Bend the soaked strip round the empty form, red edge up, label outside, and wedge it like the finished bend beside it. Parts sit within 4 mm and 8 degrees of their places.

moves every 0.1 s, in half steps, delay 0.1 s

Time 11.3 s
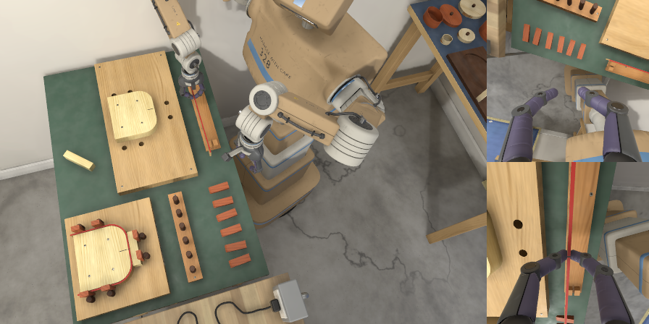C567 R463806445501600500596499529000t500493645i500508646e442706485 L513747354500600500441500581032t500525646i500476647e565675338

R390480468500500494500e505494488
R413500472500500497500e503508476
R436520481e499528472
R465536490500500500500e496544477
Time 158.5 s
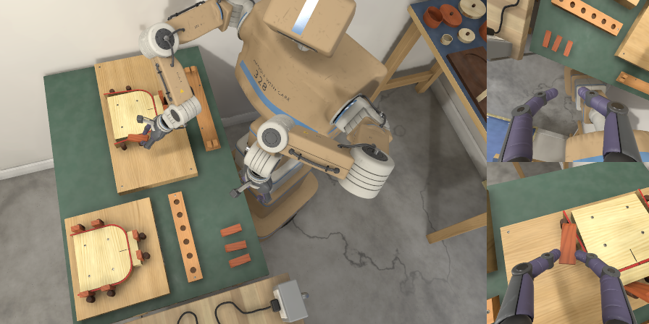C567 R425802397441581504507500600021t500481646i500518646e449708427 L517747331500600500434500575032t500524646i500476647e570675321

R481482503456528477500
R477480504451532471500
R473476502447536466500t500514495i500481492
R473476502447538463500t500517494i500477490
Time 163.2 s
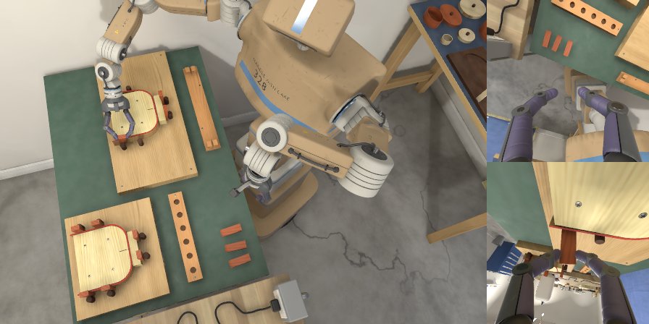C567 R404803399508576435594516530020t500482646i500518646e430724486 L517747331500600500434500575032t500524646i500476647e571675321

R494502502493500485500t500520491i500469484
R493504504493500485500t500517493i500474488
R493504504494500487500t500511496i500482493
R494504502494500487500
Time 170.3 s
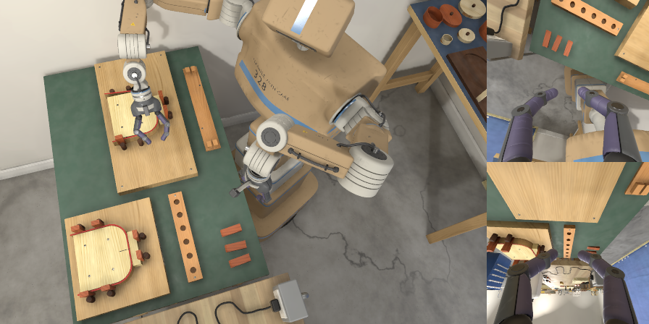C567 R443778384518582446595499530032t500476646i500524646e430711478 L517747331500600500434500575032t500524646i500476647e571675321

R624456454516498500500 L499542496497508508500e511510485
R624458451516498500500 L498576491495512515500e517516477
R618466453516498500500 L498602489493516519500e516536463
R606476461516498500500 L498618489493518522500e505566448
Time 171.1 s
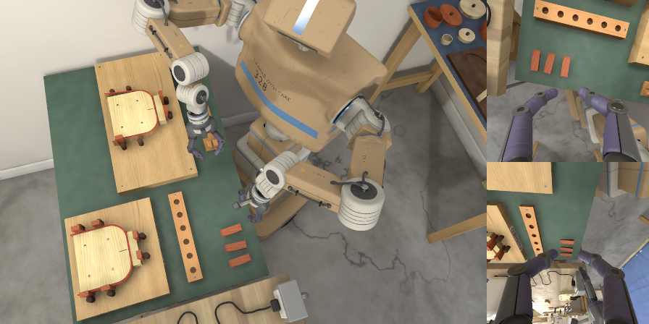C567 R486769367518592466595493531032t500476646i500524646e446695437 L514790326474596491453495588032t500524646i500476647e572697306

L492618491486518523500
L495604491486516520500
L499582493487512516500
R501498504 L499562496490510513500
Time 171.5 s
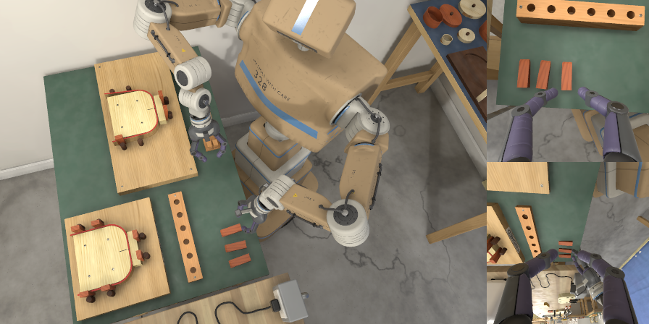C567 R486770367518593467595492531032t500476646i500524646e446695436 L512811324462591487463498593032t500524646i500476647e572713302

L499540498494508511500e523554493
L502524499495504507500e520538493
Le511522498
hold
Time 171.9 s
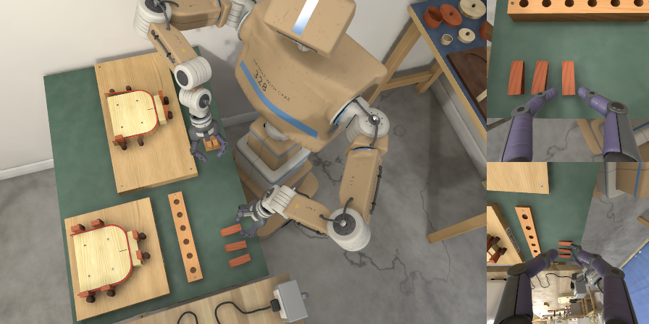C567 R486770367518592467595492532032t500476646i500524646e446695437 L512819323456588485468500595032t500524646i500476647e576725300

hold
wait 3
R498498504 L500498503
hold
R500498506
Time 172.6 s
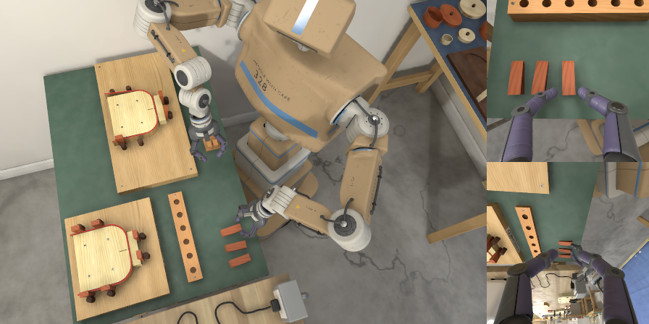C567 R486770367518592467595492532032t500476646i500524646e446696437 L512819323455588485468500595032t500524646i500476647e577726300

hold
hold
L496518501
L491540502
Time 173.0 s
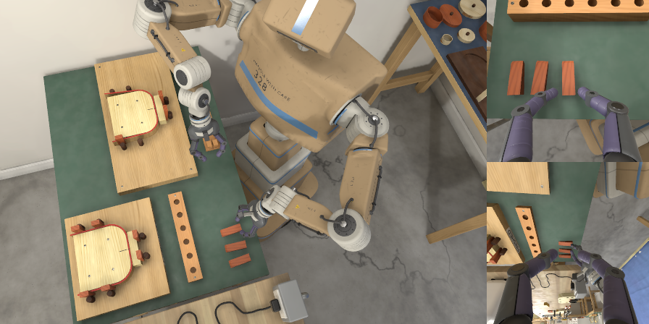C567 R486770367518592467595492532032t500476646i500524646e446696437 L512820323455588485468500595032t500524646i500476647e576727300

L491540502
L496526501498502501500
L498512501
hold
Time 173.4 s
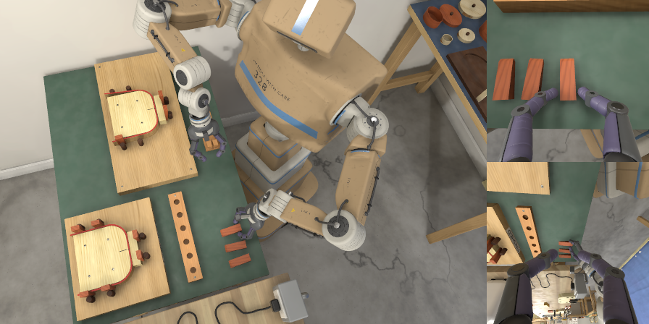C567 R486770367518593467595492532032t500476646i500524646e446696437 L510828322455588485469500595032t500524646i500476646e575732301

hold
hold
Lt500495500i500505500
hold
Lt500495500
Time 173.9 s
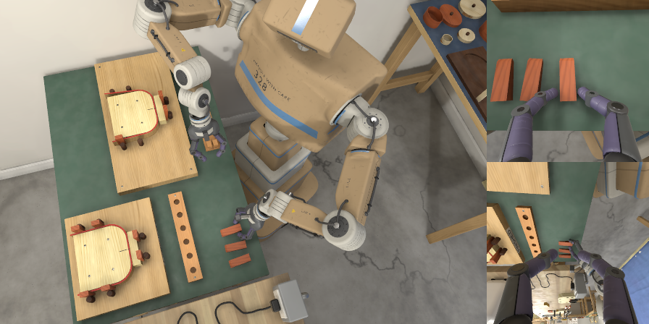C567 R486770367518592467595492532032t500476646i500524646e446696437 L510828322455588485469500595030t500524646i500477646e575732301

Lt500495500i500505500
Lt500495498i500506498
Lt500486495i500521492
Lt500478489i500533483
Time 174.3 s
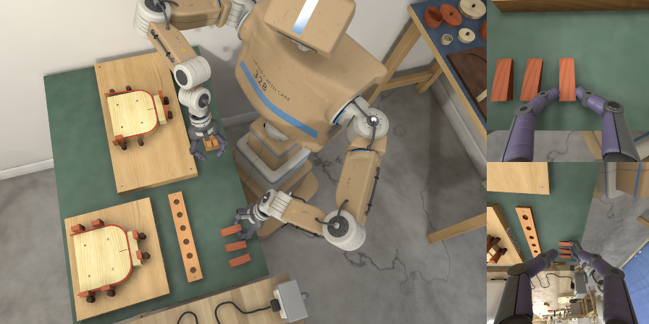C567 R486770367518592467595492532032t500476646i500524646e446696437 L510828322455588485469500595022t500519646i500480647e575732301

Lt500482492i500528487
L500484503t500488495i500518493
L500456503t500490496i500516494
L500438503
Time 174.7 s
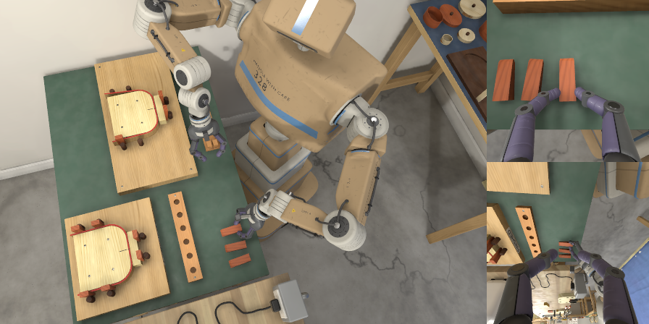C567 R486770367518593467595492532032t500476646i500524646e446696437 L510826322455588485469500595020t500518645i500482646e575731301

L500436503t500488496i500518493
L501444502t500485494i500521491
L500460503t500483493i500525489e493464501
L500476503t500489496i500517494e493478501
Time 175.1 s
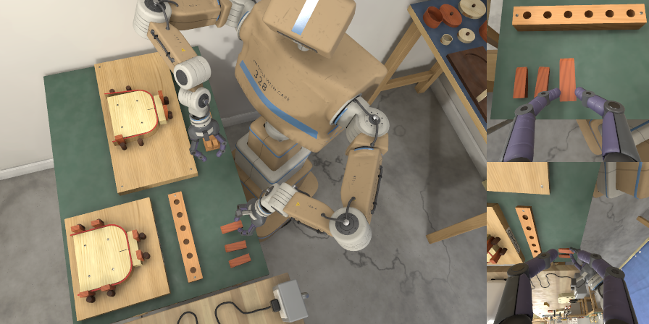C567 R486770367518592467595492532032t500476646i500524646e446696437 L510813322455588485469500595020t500519645i500482646e576721300

L500488503i500516494
hold
hold
B500500497
L500496503 B501501488
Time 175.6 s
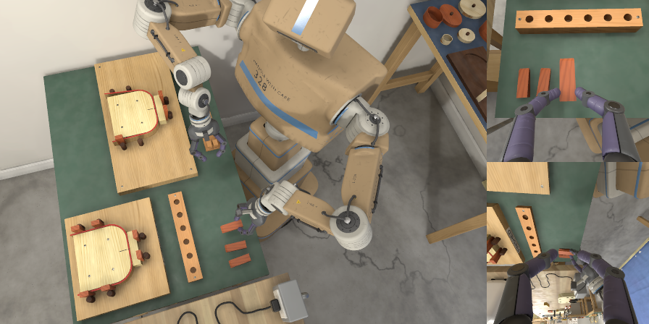C567 R486770367518593467595492531032t500476646i500524646e446696437 L510812322455588485469500595021t500519645i500482646e575720300

B503503475
B504504462
B505504449
B505505440
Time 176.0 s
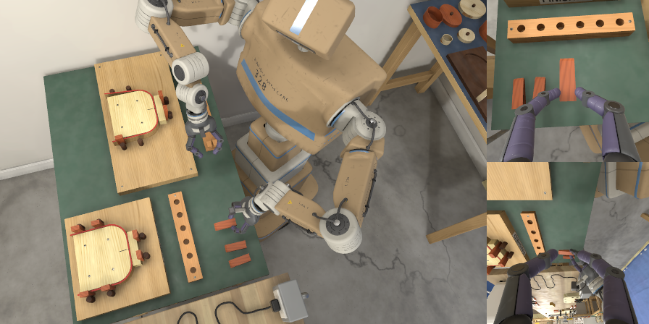C567 R481770372515593465597492523032t500476646i500524646e448696447 L501812325454588489477500597021t500519645i500482646e561720296

B506506434
B507507427
B508507426
B507507425
